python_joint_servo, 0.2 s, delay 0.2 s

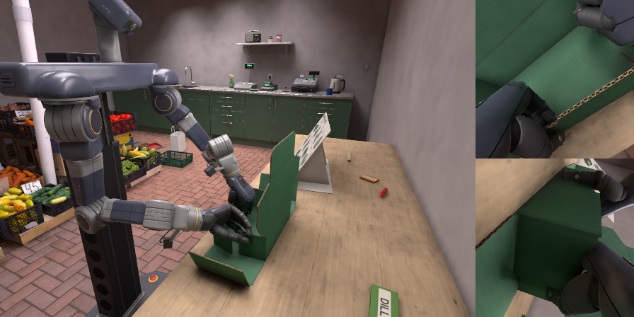R joints 69 -6 -57 108 52 -59 -132, 515 -140 60, 90 -5 -43, 7 100 3, 0, tips 13 42 124, 19 54 126, 3 55 126, -12 43 119, -28 49 110. L joints 19 40 -68 100 20 -95 48, 438 21 23, -21 3 -98, -97 13 22, 0, tips 14 -39 123, 17 -52 124, 2 -53 125, -12 -52 122, -28 -50 110. Torso joints 562. Base. Camera 672 -700 503, -29 89 -34, 95 31 1
right.servo_j([1.199, -0.107, -0.995, 1.880, 0.903, -1.025, -2.300])
right.gripper.move(0.000)
right.move_thumb(0.013, 0.042, 0.124)
right.move_index(0.019, 0.054, 0.126)
right.move_middle(0.003, 0.055, 0.126)
right.move_ring(-0.012, 0.043, 0.119)
right.move_little(-0.028, 0.049, 0.110)
left.servo_j([0.338, 0.691, -1.195, 1.744, 0.352, -1.666, 0.840])
left.gripper.move(0.000)
left.move_thumb(0.014, -0.039, 0.123)
left.move_index(0.017, -0.052, 0.124)
left.move_middle(0.002, -0.053, 0.125)
left.move_ring(-0.012, -0.052, 0.122)
left.move_little(-0.028, -0.050, 0.110)
torso.move(0.562)
base.move(0.000, 0.000, 0.000)

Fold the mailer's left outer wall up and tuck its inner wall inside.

right.servo_j([1.196, -0.114, -0.989, 1.844, 0.909, -1.009, -2.334])
right.move_thumb(0.019, 0.070, 0.110)
right.move_index(0.020, 0.036, 0.118)
right.move_middle(0.004, 0.044, 0.121)
right.move_ring(-0.012, 0.047, 0.121)
right.move_little(-0.028, 0.050, 0.110)
left.servo_j([0.375, 0.656, -1.234, 1.786, 0.284, -1.635, 0.853])
left.move_thumb(0.018, -0.063, 0.111)
left.move_index(0.019, -0.037, 0.118)
left.move_middle(0.004, -0.042, 0.120)
left.move_ring(-0.011, -0.047, 0.119)
left.move_little(-0.027, -0.051, 0.110)
torso.move(0.561)
